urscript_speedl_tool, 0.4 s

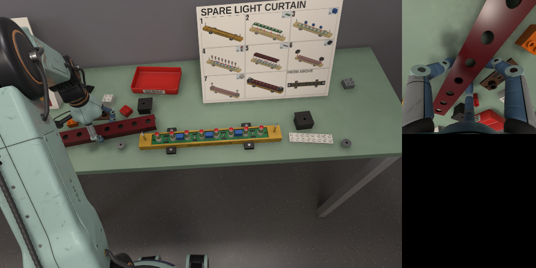R -381 703 470, 0 100 0, -18 0 98, 60, tips 0 -39 147, 32 20 147, -32 20 147. Base. Camera 722, -6 85 53, 100 7 0

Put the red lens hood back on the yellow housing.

speedl(in_tool([0.000, 0.000, -0.101, 0.00, 0.00, 0.00]), a=5)
rq_move(174)
set_thumb([0.000, 0.000, 0.000])
set_index([0.000, 0.000, 0.000])
set_middle([0.000, 0.000, 0.000])
set_base([0.000, 0.000, 0.000])
